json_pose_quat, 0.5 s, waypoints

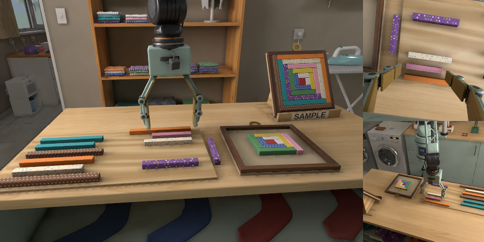R 808 314 59, -1 -2 -100, -2 100 -2, 140. Base. Camera 105 340 371, 91 -7 -40, -8 -100 0
{"arm": {"position": [0.808, 0.314, 0.059], "rotation": [0.005, 0.010, -1.000, 0.009], "gripper": 0.140}, "base": [0.000, 0.000, 0.000]}

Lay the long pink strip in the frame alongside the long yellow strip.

{"arm": {"position": [0.810, 0.316, 0.056], "rotation": [0.001, 0.008, -1.000, 0.000]}}
